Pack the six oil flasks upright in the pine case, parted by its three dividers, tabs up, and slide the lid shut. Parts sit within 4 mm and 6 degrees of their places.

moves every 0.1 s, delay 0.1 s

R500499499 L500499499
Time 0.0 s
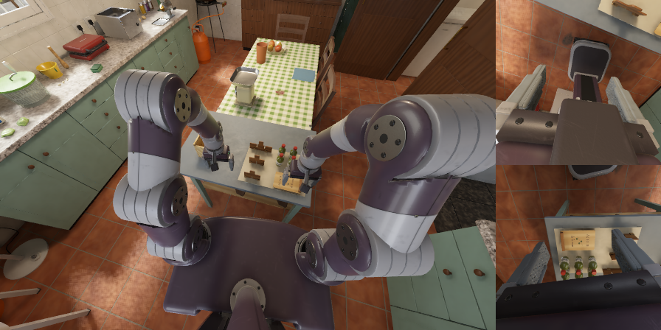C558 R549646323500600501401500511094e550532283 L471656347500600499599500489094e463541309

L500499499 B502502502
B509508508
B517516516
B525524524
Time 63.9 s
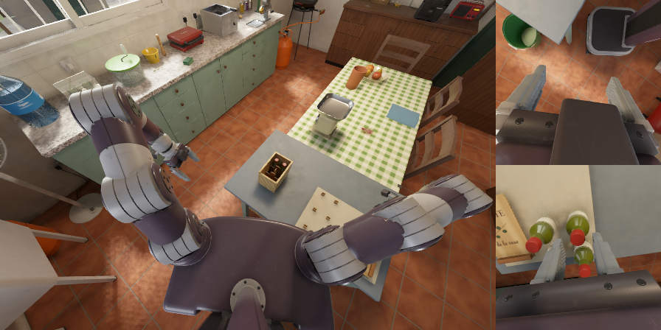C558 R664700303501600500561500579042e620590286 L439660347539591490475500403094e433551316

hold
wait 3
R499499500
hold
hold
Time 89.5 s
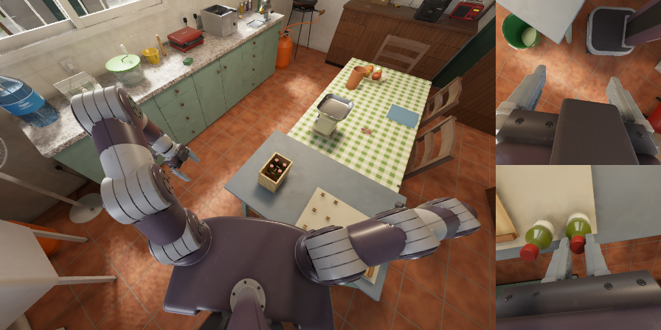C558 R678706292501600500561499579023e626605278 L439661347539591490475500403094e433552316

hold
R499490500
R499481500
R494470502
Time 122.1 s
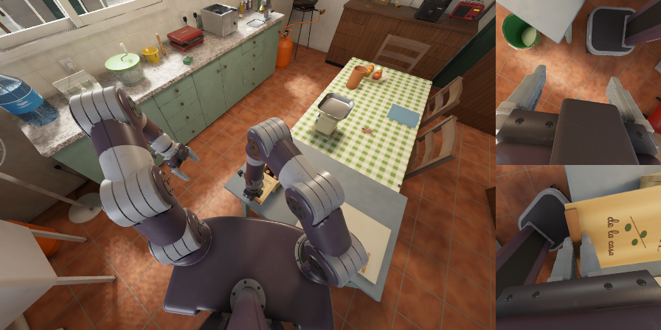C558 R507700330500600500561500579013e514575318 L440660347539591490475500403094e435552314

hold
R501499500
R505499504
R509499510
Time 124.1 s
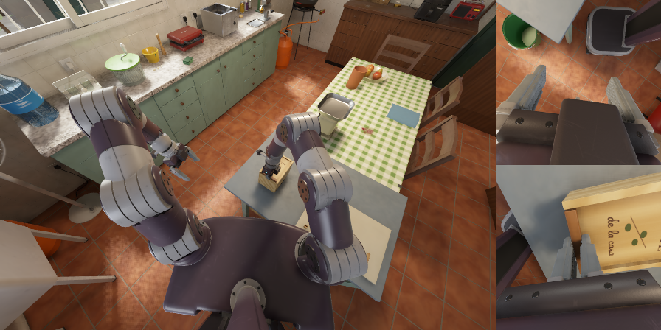C558 R530700360500600500561500579013e536580330 L439660347539591490475500403094e435552314

hold
R501500499500500501517
hold
R501499499500500500500
R501499499
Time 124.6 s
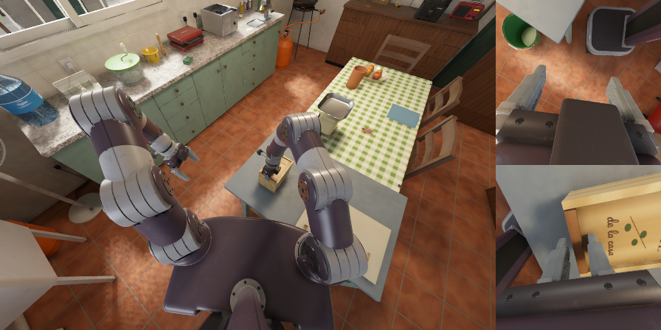C558 R530700360499600500561501579030e536580331 L439660347539591490475500403094e435552314

R501495499
R501488499
R502478498
R503468497
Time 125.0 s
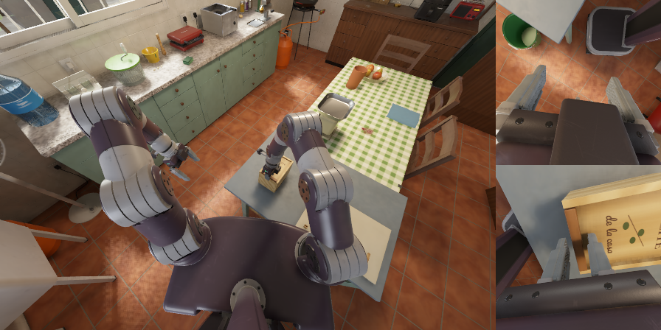C558 R530698360500600500561500579030e536578330 L439660347539591490475500403094e435552314

R509468493
R518474488
R529481482500500500530
R538487476
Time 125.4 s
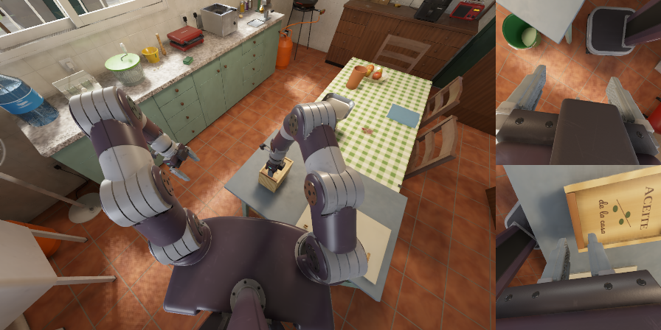C558 R534685357500600500561500579030e540566325 L440660347539591490475500403094e435552314

R543490472
R544490471
R542491472
R539492474
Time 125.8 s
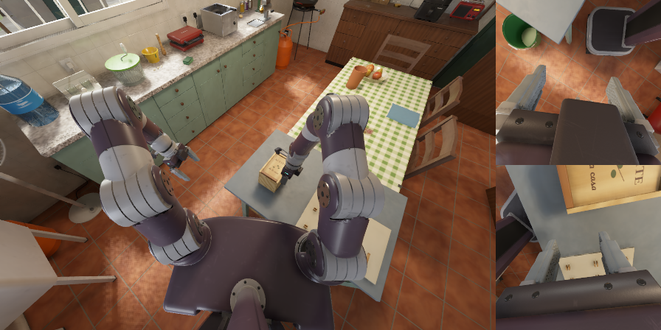C558 R551680346499600501561500579060e551558319 L439660347539591490475500403094e434552314

R531493479
R521496486
R511498492
R504499496
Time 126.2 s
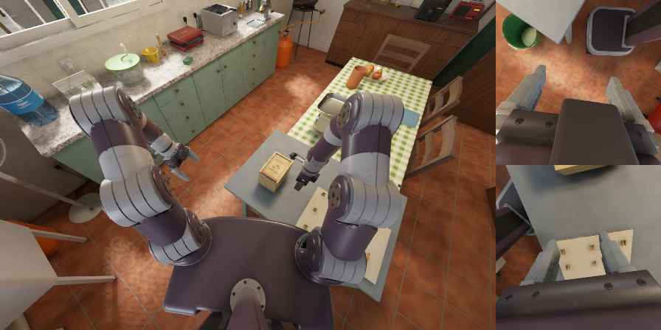C558 R564678338499600501561500579060e561555315 L439660347539591490475500403094e434552315

hold
hold
hold
hold
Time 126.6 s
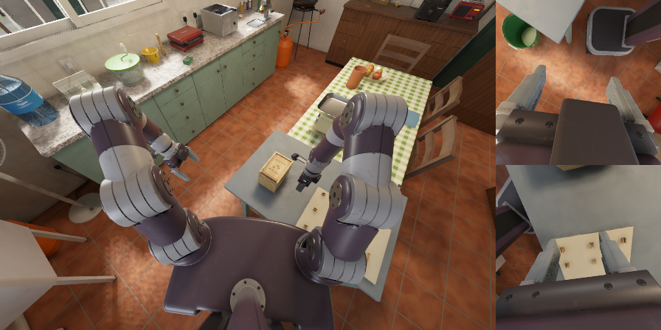C558 R565677337500600500561500579060e561554314 L439660347539591490475500403094e434552314

hold
hold
hold
hold
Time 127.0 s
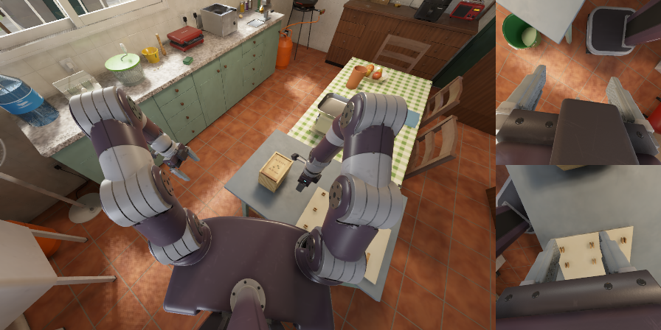C558 R565677337500600500561500579060e561554314 L439660347539591490475500403094e434552314

hold
hold
hold
hold
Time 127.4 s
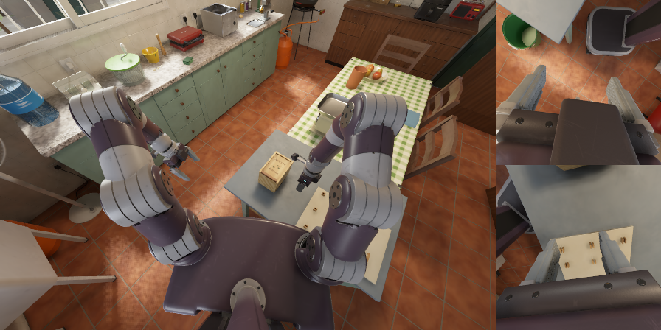C558 R565677337500600500561500579060e561554314 L439660347539591490475500403094e434552314

done
